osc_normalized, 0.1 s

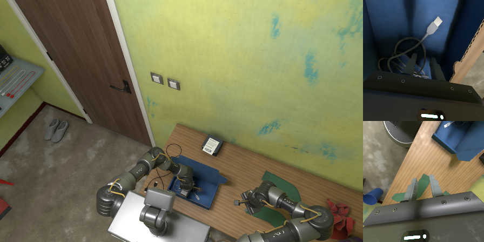R 377 -298 322, -1 17 -99, 71 70 11, 30. L 408 54 21, 5 0 -100, -100 8 -5, 34. Base. Camera -61 -196 1793, 46 25 -85, 41 -91 -5

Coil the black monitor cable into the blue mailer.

[0.000, 0.000, 0.000, 0.000, 0.000, 0.000, 0.45, 0.000, 0.000, 0.006, 0.000, 0.000, 0.000, 0.38, 0.000, 0.000, 0.000]
